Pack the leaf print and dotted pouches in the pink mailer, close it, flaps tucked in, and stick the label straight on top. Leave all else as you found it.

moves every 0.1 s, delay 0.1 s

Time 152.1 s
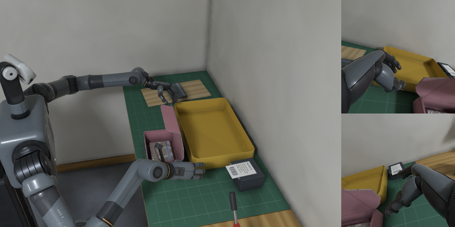C536 R516746498518562577597500477096t517487622i529606624m506607625r482607621e420753412 L499746615541561432414500449035t517479623i526427625m506428624r485427621e369727624

R499500500t500512501i499489501m500488500r501488500
Rt500512500i499488500m500488500r501489500
Rt500510500i499488500m500488500r501488500
Rt500511500i499489500m500488500r501488500
Rt500512500i499489500m500488500r501488500
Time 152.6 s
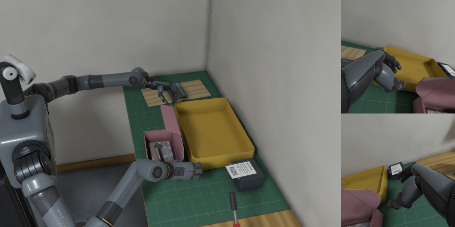C536 R516746498518562577597500477064t517506624i527585625m506587625r484587621e420753412 L499746615541561432414500449035t517479623i526427625m506428624r485427621e369727624

Rt500511500i499488500m500488500r501488500
Rt500510500i500495500m500495500r500495500
Rt500502500i500495500m500495500r500495500
Rt500503500
Rm500499500
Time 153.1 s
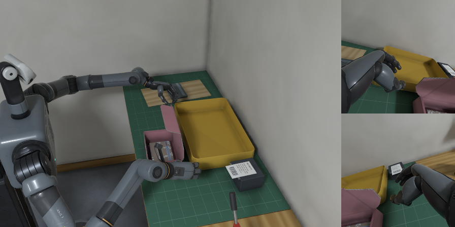C536 R516746498518562577597500477039t517518624i526573625m506574625r485574621e420753412 L499746615541561432414500449035t517479623i526427625m506428624r485427621e369727624

Rt500510498i500494499m500497499
Rt500502500i500499500m500499500
Ri500501500
R500500501
R500500501500499500500
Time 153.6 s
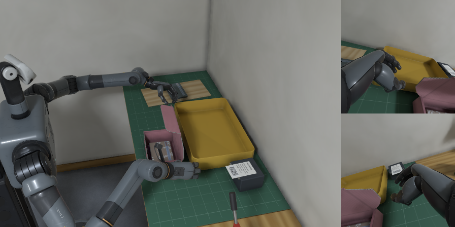C536 R516746498518562577597500477033t517522624i526571625m506572625r485572621e420753412 L499746615541561432414500449035t517479623i526427625m506428624r485427621e369727624

Ri500501500
hold
hold
R497500508500498500500 L499500491500502500500
R494499517500496500500t500502500i500498500m500498500r500498500 L499501482500503500500t500498500i500502500m500502500r500503500
R492499525500495500500t500505499m500499500 L500502474500504500500t500497500m500501500
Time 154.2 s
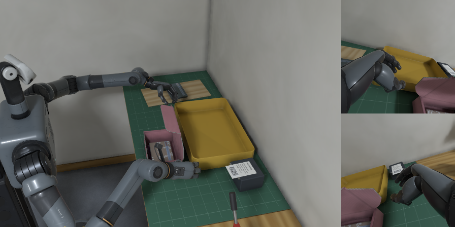C536 R515746500517562577598500479034t517522624i526572625m506572625r485572621e420753412 L499746613540561432414500450035t517479623i526427625m506428624r485427621e369727623

R491500529500495500500t500503500i500498500m500498500r500498500 L501501469500505500500t501489498i500506499m500502499r500505500
R493499527t500504499i500498499r500497500 L502501472t500497500i500504500m500504500e503500499
R496500521500499500500t501510498i499494499m500496499r500495500 L502500478t500497500i500502500m500501500r500504500
R497500518t500503500i500496500m500495500 L502499482t500491498i500505499m500503500r500503500
R497500515t499501501m500495500r500495500 L502500484t499498500i500503500m500503500r500505500
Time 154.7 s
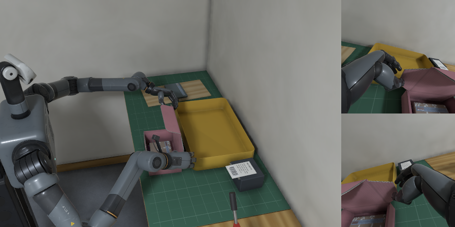C536 R512746513512562578599500485023t517529623i525568624m506569624r486568621e424754419 L500746600536561430411500454024t517473623i525433624m506432624r486433621e370728623

R498500510500501500500t499500501i500497500m500496500 L501500490500499500500t499499501i500503501m500504501
R498500505500503500500t500502500i500498500m500499500r500495500 L500500495500498500500t500501502i500502501m500504501r500505500
R498499502500503500500t501511497i499493499m500497499 L499500497500497500500t500498501i500504500m500504500r500503500
R498500501500503500500t500504500i500497500m500496500r500495500 L499499498500497499500t500496500i499506500m500506500r500504500
R498500501500503500500i500497501r500500499 L499500499500497500500t500495500m500505500
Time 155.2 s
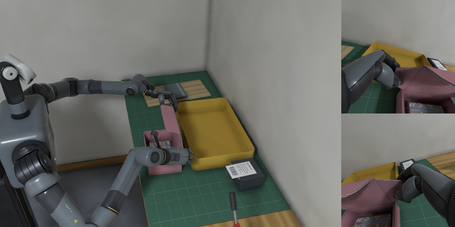C536 R511746518514562577598500482013t517533623i525562624m506563624r486561621e425756423 L500746595538562431412500452015t517468624i525438625m506437625r486439621e370730622

R498500501500503500500t499497502i500498501m500496501 L499500499500497500500t500495498i500502499m500501499r500501499
R499500502500503500500t500496500i500496500m500496500r500501500 L498500499500497500500t501487496i500506497m500503498r500503499
R499500501500503500500t500497500i499494500m500495500 L498500499500497500500t502485495i499507497m500503498
R499500501i499494500m500495500r500501500 L499500499500497500500r500502499
R499500500500502500500i499494500m500497500 Lt502487495i500505499m500504499r500504498
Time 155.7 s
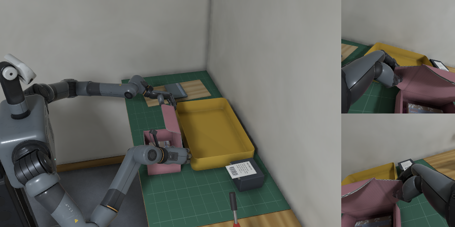C536 R510746519519562576597500476008t517532623i524557625m506557625r486561621e425758425 L500746594542562433415500447001t517461622i524446623m506442623r486440621e369731622

Rt501511497i500495497m500498498r500498500 Lt502485494i500506498
Rt502521493i499491495m500496497r500498499 Lt502482492i499508497m500505498
Rt503526489i499490493m500494496r500497499 Lt503480491i499509496m500506497
Rt503522491i499489494m500493496r500497499 Lt503479491
Ri499488494m500492496 L500499500500499500500i499510496m500507498
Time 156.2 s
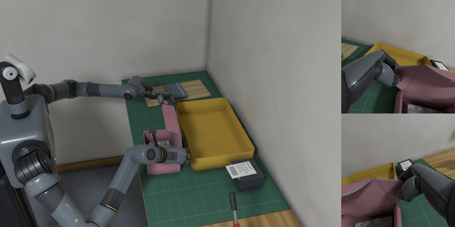C536 R510746519520562576597500475000t517538622i524551623m506555624r486560620e425758426 L500746594543561434416501446000t517459622i524446623m506442623r486440621e369732621

R498499499500503500500 L498500500500496500500
R495499499500508500500 L495500499500492500500t503479490i499511495m500507497
R491500501500513500500e495508510 L492500497500488501500t503478490
R490500502500516500500 L491500495500484501500
R489500504500518500500 L491500495500482500500
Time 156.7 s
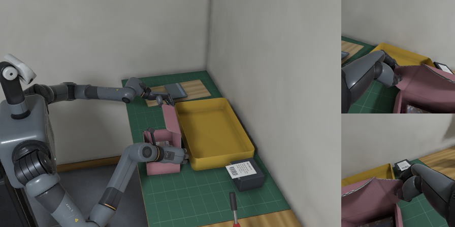C536 R508746519528562573593500465000t517538622i524551623m506555624r486560620e423760428 L498746593549562439422500437000t517459622i524446623m506443624r486440621e367736620

R490500505500518500500 L492500493500481500500
R489500506500518500500 L492500491499481500500
R489500508500518500500 L492500489499482500500e505518485
R488500510500518500500 L492500487500483500500e508515485
R488500513500516500500 L493500484500484500500e511514484
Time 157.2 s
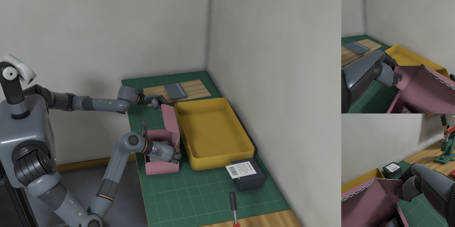C536 R504746520551562560576500436000t516539622i524552623m506555624r486560620e422764440 L494746591567562459448500415000t516459622i524446623m506442624r486440621e366747613

R488500515500512500500 L494500482499488500500
R489500515501507500500t503517493i499489496 L496500480499493500500t504480491i499513495m500507497
R492499513501503500500t503513496i499491497m500494498 L498500483
R495499510500501500500t502509497i499493498m500497499 L500500487500500500500t502484493i499513495m500504498
R496500508t500504499i500497499m500499500 L499500489t500493498i500505498m500501500
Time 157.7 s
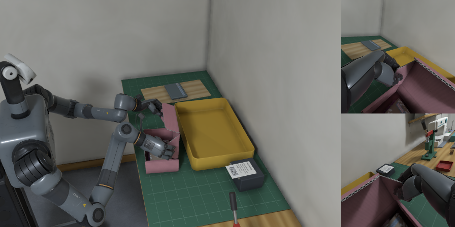C536 R499746525562561549562500421000t518539622i524554624m506553623r486558620e423765452 L491746585574561474466500406000t518458622i524443624m506445623r487444620e370753606

R495501508t499502499i500498499m500501500 L498500489t499499500i500501500m500499501
R494501508t499501499i500498499m500502500r500501500 L497500489t499500499i500500499m500498500r500498500
R494501508t499502499m500501500r500499500e502499502 L497501490t499498499i500503499m500499500r500499500
R495500509500498500500t499501499i500496498m500501500r500501500 L497501490500502500500t499499499i500503499m500499500r500499500
R495500509500497500500t499500499i500497498m500503500r500503500 L498500489500503500500t499500499i500502499m500497500r500497500
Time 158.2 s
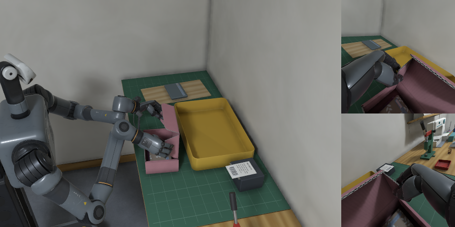C536 R496746528563561548561500421002t518537622i524558625m506554623r486558620e423765454 L489746581575561474467500406003t518461623i525439625m506444623r486443619e370754605

R495500510500496501500t499492500i500505498m500510501r499509501 L499500488500504501500t499509500i500496499m500492500r499491501
R496500511500496501500t499495500i500500498m500505501r500504501 L500500487500505501500t499506500i500502499m500496501r500497501
R497500510500496500500t499489501i500505499m500508501r499507501 L500500488500504500500t499512500i500498498m500492501r499494501
R497500509500496500500t500495501i500502499r500504500 L500501491500504500500t500507501m500496501r500497500
R498500504500494500500t500492501i501506499m500509501r499507500 L499501495500506500500t500509501i500496499m500493501r499493500
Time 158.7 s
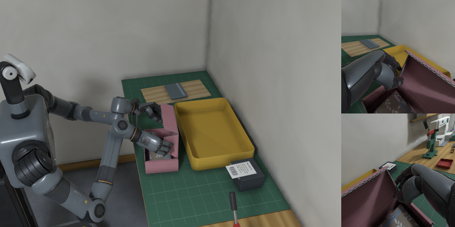C536 R494746532560561551564500423018t517530623i525567625m506562624r486565621e423765456 L489746576574561471463501407019t517470623i525432625m506437624r486437621e370755604

R499500498500492500500t500498500i500502499m500504500r500503500 L498501501500508500500t500504501e491494511
R500501491500488500500t500495500i501505499m500506500r500505500 L496500508500512500500t500505500i500495500m500494500r499494500
R500500486500484500500t500498500i500502500m500503500r500502500e495501465 L495500513500516500500t500502500i500497500m500497500r500497500
R501500482500482500500t500496500i500504500m500504500r500503500e494499459 L496500515500519500500t500503500i500496500m500497500r500496500
R502500480500482500500t500497500m500503500r500503500e493498459 L497500517500519500500i500497500m500497500
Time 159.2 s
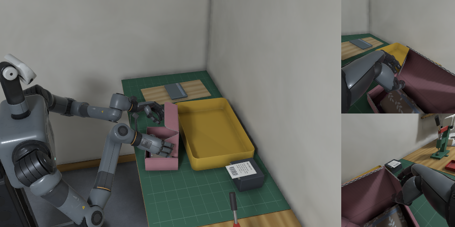C536 R493746530550562561577500436035t517522623i526575624m506572625r485572621e421766446 L487747578567561459447500415036t517479624i526424624m506428625r485428621e364751610

R505500479500482500500i500500501 L498500519500518500500t500502500
R508500479500482500500r500501500 L500500521500518500500
R510500479500482500500i500498501 L503500523500519500500i500501501
R512500479500482500500 L505500524500519500500i500502501
R516500479500482501500 L508501525500518501500
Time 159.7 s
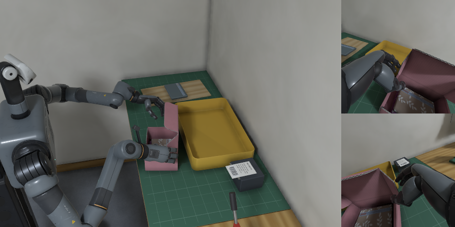C536 R495746520527562574594500466039t516519623i526576625m506574625r485575621e418763426 L486747588548562438421501439041t516481624i526422624m506425625r485425621e356736622

R520500480500482501500e507476467 L512500527500517501500i500502500
R524500484501482500500 L519499525500517500500i500502500
R528499489501483500500 L523499520500517500500
R527499494500486500500 L522499512500515500500
R522499497500490500500 L518500507500511500500
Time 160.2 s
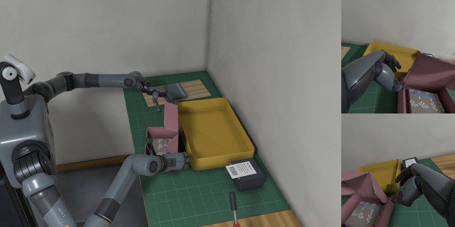C536 R505746511500561579600500500039t516519623i526575625m506575625r485575621e422750411 L493746600526561425405500467040t516481624i526425625m506425625r485425621e367724625

R512499499500494500500 L509499503501506500500
L502499501
hold
hold
R497500506500503500500 L507501497500503500500
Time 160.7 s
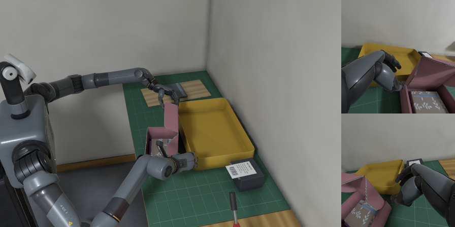C536 R511746510492562578599500510039t516519623i526575625m506575625r485575621e427745410 L498746602518562423402500478040t516481624i526425625m506425625r485425621e376725622

R494501513500505500500 L515501493500507500500
R491501520500508500500 L523500488500511500500
R488501525500509500500 L526500485500513500500
R487499525500507500500 L517500483500510500500
R488499522500504500500i500499500r500499500 L504500483500505500500t500499500i500501500
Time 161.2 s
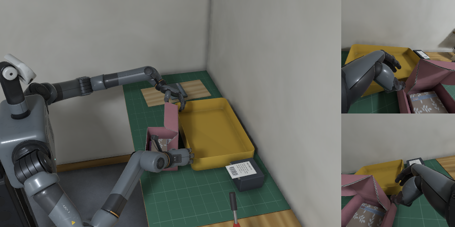C536 R507746518501562579600500499039t516519623i526575625m506575625r485575621e427751417 L506747598506561421400500493040t516481624i526425625m506425625r485425621e392724614

R489499521 L495499483m500501500
R491499521t501502501i500497500m500497500r500498500 L493499482t500497500i500503500m500503500r500502500
R495500520t501503500m500499500r500498500 L495499481t501496500m500501500r500503500
R498500518t502510498i499494498m500497499r500495500 L498500481t502490499i500506499m500503500r500505500e494501503
R500500514t502519496i499489498m500494499 L499500485t503482496i499511498m500505499e497500502
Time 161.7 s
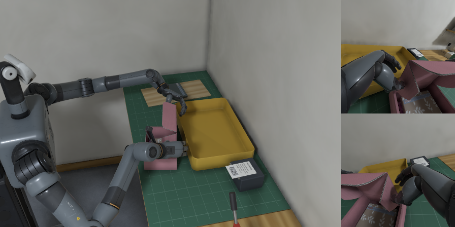C536 R503746530503562579600500496035t516521624i526572625m506573625r485573621e428755425 L505747588502561421400500497035t515478623i526428625m506427625r485427621e391726614

R500501510t502519496i499489498m500494499r500495500 L500500488t503482495i499511497m500507498r500505500e499500501
R500500508t503518495i499489498m500494499r500496500 L501501491t503481494i499512497m500507498r501506500
R501500507t503515495i499490497m500496499 L502500493t503483495i499512497m500506499
R501500506t503515495i499487497m500493499r500497500 L501499493t502486495i499512497m500505499r500503500
R501500505t502513496i499488497m500494499r500495500 L501499494t502489496i499511497m500505499r500504500
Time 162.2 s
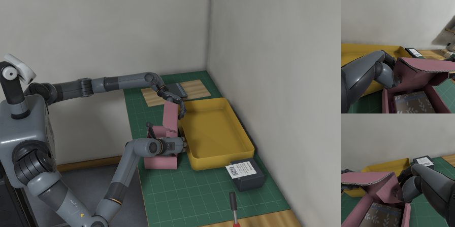C536 R503746535503562579600500496009t517539620i525563623m506565623r486566621e430756430 L506747582502561421400500497006t517459619i525439623m506436623r486435621e391726614

R501500505t502513496i499488497m500494499r501494500 L501499494i499511497m500505500r500504500
R501500506t502514495i499489496m500495499r501494500 L502499493500501500500t502489496m500505499r500504500
R501500505i499489497m500496499 L502500494t502487495i499511496m500505499r500503499
R501500504t502513494m500496499r500497500 L502500493t503486495i499511496r500504499
R501500504t503514494i499488496m500495499r500498500 L502499493i499512496m500505499
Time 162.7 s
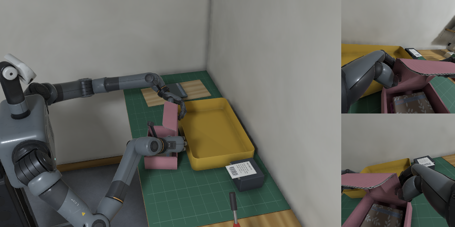C536 R504746536504562579600500495000t516542620i525558623m506559623r486559621e431755431 L507747582502562421400500497001t516458620i525442623m506440623r486438621e391726614

R501500504r500498500 L502499493r500503499
R501500505i499487495r500498500 L502500493
R501500505 L502500493
Rt504515494m500495498r500496498
hold
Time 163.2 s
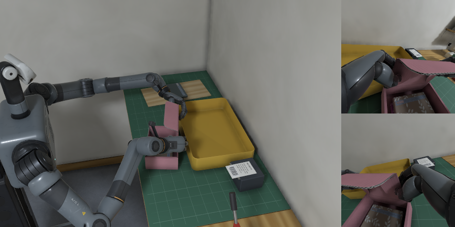C536 R506746536504562578600500495000t516542620i524557623m506558623r487556621e431755432 L508747582503562421400500497001t515459620i525442623m506440623r486439621e392725613

hold
Rr500499500 Lm500505498r500503499
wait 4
R498500504t502508497i500494498m500497499 Lt504490497i500508498m500504498r500502499
Rt500499500i500499500m500499500r500499500 L499500494t503493498i500506498m500503498
R497501503i500501500m500501500r500501500 Lt502496499i500503499m500502499r500501500
Rt500499500i500502500m500502500r500502500 L499500495t500499499i500500499m500500501r500500501
R497500502i500501500m500501500 L498500496t500500499i500499500m500499501r500499500
R497500501m500501500r500502500 L498500497t500501500i500499500m500499500r500499500
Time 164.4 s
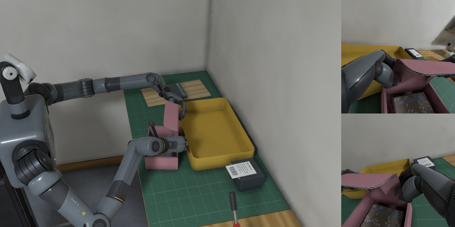C536 R505746536504562579600500495004t515539621i525559624m506560623r487555620e431755432 L508747581502562421400500497003t515460621i525441623m506440623r486439621e392726613

R497501499t501494501i500505500m500506500r499508500e500498496 L498500501t501499500
Rt502489502i501508500m500508500r499508500 L498500503t501500500i500499500m500499499r500499500
R498500497t502488502i501508500r499511501 L498500504t501506501i501495500m500494500r500496499
R498500494t502486502i501507501m500506501r499509501 L498500507500499500500t501514502i501489500m500490500r500495499
R498500490500501500500t502487501r499507501 L498500510t501512502i501492501m500494501r499494500
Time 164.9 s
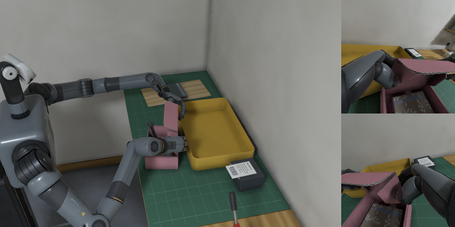C536 R504746536503562579600500496022t516529622i525567624m506568623r486565620e431755430 L506747581502562421400500498010t515463621i525438624m506436624r486436621e392726614

R498500488500502500500t501487501i500504501m500505501r499506500 L498499512500498499500t502517502i501491501m500493501r499491500
R498499483500503500500t500496500i500504500m500504500 L499499515500497500500t502513501i500496501m500497501r499494500
R498498479500504500500t499501500m500503500r500503500 L498499519500496500500t502512500i500497500m500496500r500495500
R496497474500506500500t499500500i500505500m500505500r500504500 L498494522501495500500t500502500
R492497470500508500500t499498500i500505500m500505500r500505500 L497488523503494499500t499497500i500499500
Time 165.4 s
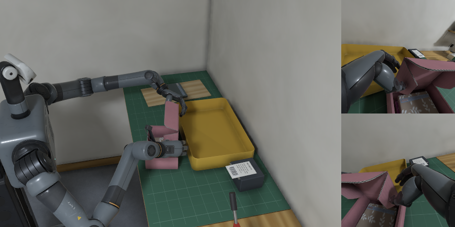C536 R503746528507561579600500491042t518516624i526574625m506574624r485575621e427756425 L506746589506561421400500493042t518485624i526426625m506427625r485426621e389725615

R486497468501510501500t500496500i500505500m500505500r500505500 L497479519506495498500t499495500
R480497467502511501500t500494500i501507500m500507500r499507500 L496471511509497498500
R475498469502512501500t500496500i500504500m500504500r500504500e470508484 L496462500512498498500
R472498473502513501500t500492500i501507500m500507500r499507500e470509488 L496458490515500497500
R471498480502513501500t500496500i500503500m500503500r500503500e471510494 L497459483517501497500
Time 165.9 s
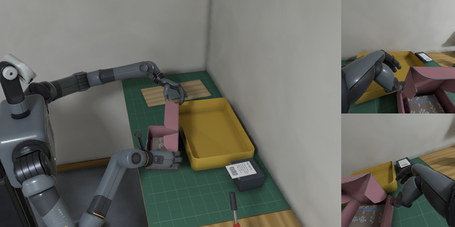C536 R495744511521560577596501473056t517511624i527583625m506583624r484583621e414760416 L504734597513571431401505486040t517482623i526425625m506425624r485425621e385719620

R472499486502512500500t500492500i501507500m500507500r499508500e474510499 L498465479518502497500
R476500490502512500500t500497500i500503500m500504500r500504500e479510502 L499472474518502496500
R480500492501512500500t500492500i501508500m500508500r499508500e481512509 L501479470517501496500
R483499493501511499500t500496500i500504500m500504500r500504500e472520525 L502485467517500497500
R485500492501511499500t500492500i501508500m500508500r499508500e457527542 L503491463518501497500
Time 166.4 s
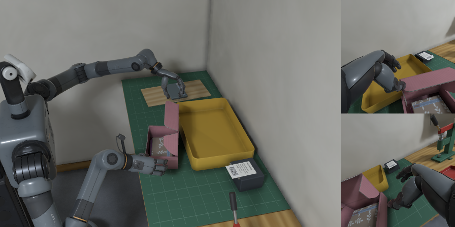C536 R482743503539557573587503451073t517502624i528591625m506591625r483592621e400765416 L504717586518588457402515491040t517482623i526425625m506425624r485425621e387708621

R488501489501511498500t500496500i500504500m500504500r500504500e449524550 L504496460518501496500
R491501485501511498500t500492499i500505500m500508500r499508500e448516547 L505501457517501496500
R493502483500510498500t500493499i500504500m500507500r499507500e452507541 L505504458516500497500
R495503483500509498500i500504500m500506500e457501535 L505505462515500497500
R497502487500507498500i500504499e467498527 L504505470512500497500
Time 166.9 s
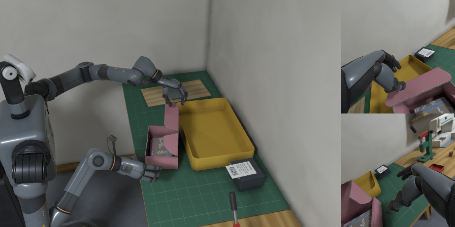C536 R476743495554554564576501435095t516491623i529601625m506602625r482603621e375775439 L506716565523596487403523498040t517482623i526425625m506425624r485425621e397705615

R498501492500504499500e480498518 L503504480508500498500
Re491499509 L502502490
R500501499 L501501496501500500500
hold
R500500500
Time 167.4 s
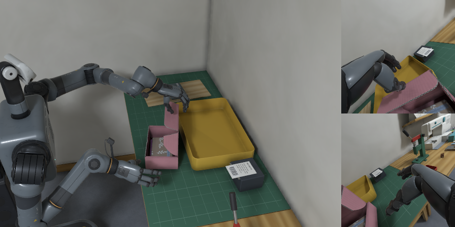C536 R476744491559553560571500430096t516489622i529605624m506605625r482605621e366774448 L508717556526597500403526501040t517482623i526425625m506425624r485425621e403704611

hold
L498502501
L497506501500501501500
L495511503
L493516505500501501500
L490519505500501502500
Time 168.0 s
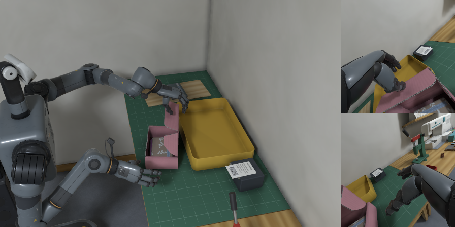C536 R476744491559553560571500430096t516489622i529605624m506605625r482605621e366774448 L506720557525597500403525502040t517482623i526425625m506425624r485425621e401705612

L488518504500501504500
L486517503500501506500e494499505
R500500499 L485516502500501507500
L485516501500500508500
R500500501 L485517501500500508500t499502500
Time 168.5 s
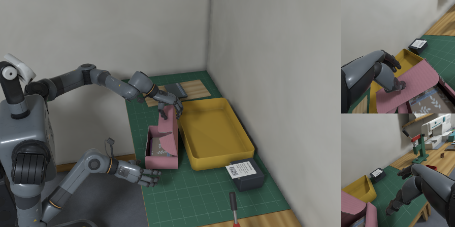C536 R476744491559553560571500430096t516489622i529605624m506605625r482605621e366774447 L500729558518598499402518503039t517480623i526425625m506425624r485425621e397707615

L486517501500500506500t499501500m500501500r500501500
L486517501501500504500
L487517500501500503500t500497500i500502500r500505500
L488517500500500501500t501490499i499506499m500503499r501505500
L489517501499500497500t501491499
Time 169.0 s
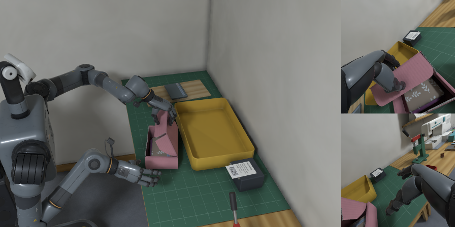C536 R476744491559553560571500430096t516489622i529605624m506605625r482605621e366774448 L491737559507600500400507503040t517481623i526425625m506425624r485427621e394709617

L489517501499500492500t501493499i500503499m500502500r500500501
R501500499 L490516500500500487500t500495499i500502500r500500501
L491515500500500484500r500501500
R501500500 L491516500499500483500r500502499
L490516500499500482500e471523506
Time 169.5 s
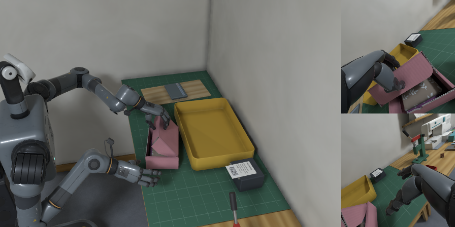C536 R476744491559553560571500430096t516489622i529605624m506605625r482605621e366774448 L486744559525597500403525503035t517479623i526428624m506427624r485429622e384716621

L488517500499500482500
R500500500 L487519500499500481500
L488521500499500481500
L489521500499500481500
L490519500499500484500t500494500i500503500m500502500r500501500
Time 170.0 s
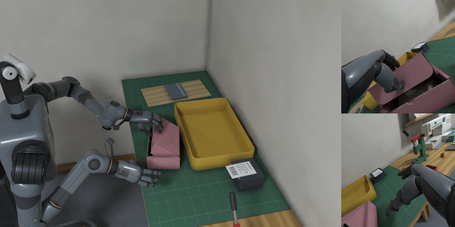C536 R476744491559553560571500430096t516489622i529605624m506605625r482605621e366774448 L481753559556583499417556503035t517479623i526428625m506427624r485429621e367731622

L492516500500500490500e479521492
L494511500500500496500t500497500i500502500m500501500r500501500
L494506500500500501500t500501500i500501500m500500499
R500500501 L494504500500500504500t500500499r500501500
L494503500500500505500t500500499i500500499r500499500
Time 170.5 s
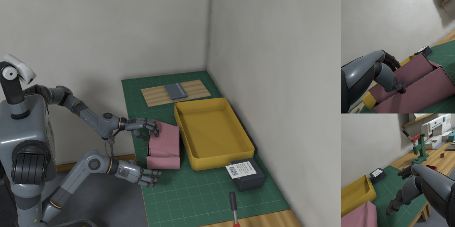C536 R476744491559553560571500430096t516489622i529605624m506605625r482605621e366774448 L477760559567574498426567503037t516479624i526426625m506426625r485428621e358741619

R500500500 L495505500500500505500t500500499i500499499m500499500
L495507500500500505500t500502500i500498500m500498501r500498500
L495510500500500505500t500509500i501493500m500493500r499490500
L495515500500500505500t500513501i501493500m500492500r499490499
L495519500500500504500t500517502i501494500r499494499
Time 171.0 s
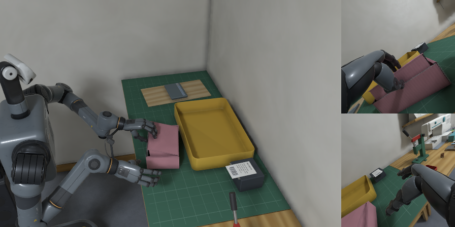C536 R476744491559553560571500430096t516489622i529605624m506605625r482605621e366774448 L474762559561579498421561503036t516475622i526422625m506422625r485424621e358738621

L496523500500500503500t501522503m500497500r500499500
L498526500t501529503
R502501500 L500527500t501536504i500501500
L502526499t501543504i500502500m500502500r500501500
Lt501549504i500503500m500503500
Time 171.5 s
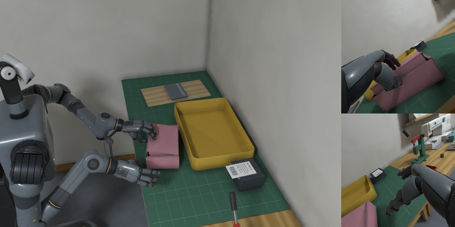C536 R475744491560553560571500430096t516489622i529605624m506605625r482605621e366774448 L471765559560580499420560503031t517463618i527415625m506415624r484418621e356739620

R504502500 Lt502554502i500504500
Lt503558501i500504500m500503500
Lt504561498i500503500
Lt505560498
Lt507558497
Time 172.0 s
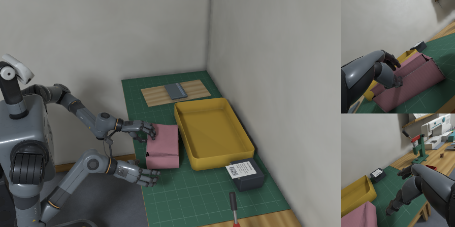C536 R475744491560553560571499430096t516489622i529605624m506605625r482605621e366774448 L471764559560580499420560503030t516466620i527419625m506419625r484419621e356739620

R505503501 L505504501500500501500t508556496i500498500m500499500r500499500
L505505501t509554496
Lt509543494
Lt502500499
Lt494475504
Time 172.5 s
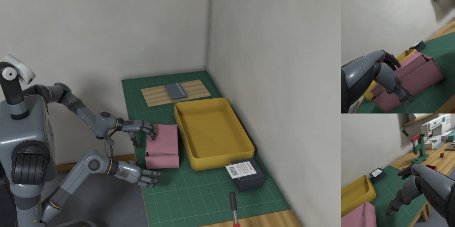C536 R476745490559554560571500430096t516489622i529605624m506605625r482605621e366774448 L472765559559581498419559504084t524518619i527418625m506417625r484418621e356739620

R498499501 L498498501t493472504
Lt495482502
Lt498492500
hold
L499501500i500501500m500501500r500501500
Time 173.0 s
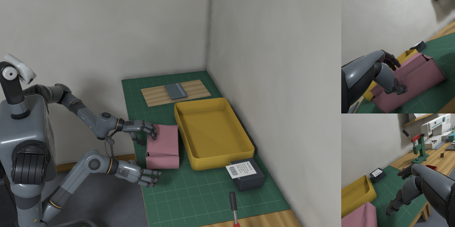C536 R476744491560553560571500430096t516489622i529605624m506605625r482605621e366774448 L472764559559580498420559504056t517490624i527418625m506418625r484418621e356739620

L499503500t500498500i500502500
R500500499 L500504499t500493500i500505500m500503500
L501505499t500498500i500501500m500501500r500502500
L500507500t500501500r500501500
L500506500r500499500
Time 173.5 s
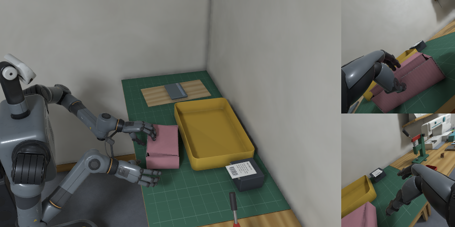C536 R476744491559553560571500430096t516489622i529605624m506605625r482605621e366774448 L472766559560580499420560503049t517485624i527420625m506419625r484419621e355740620

L500506500r500499500
L500506499
L500506499
R500500499 L500505499
L500504500
